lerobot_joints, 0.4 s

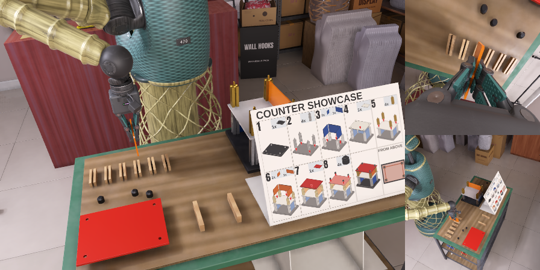R joints 138 57 32 125 -77 -65 59, 583 -320 931, -1 1 -100, -12 -99 -1, 3. Torso joints 611. Camera 1474 -425 1491, -78 29 -56, 39 92 -8
{"j1.pos": 138.4, "j2.pos": 57.0, "j3.pos": 31.6, "j4.pos": 125.5, "j5.pos": -76.9, "j6.pos": -64.6, "j7.pos": 59.5, "grip.pos": 3, "t1.pos": 611.2}

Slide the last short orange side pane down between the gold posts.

{"j1.pos": 140.8, "j2.pos": 52.7, "j3.pos": 36.8, "j4.pos": 125.7, "j5.pos": -70.1, "j6.pos": -68.0, "j7.pos": 52.3, "grip.pos": 0, "t1.pos": 611.6}
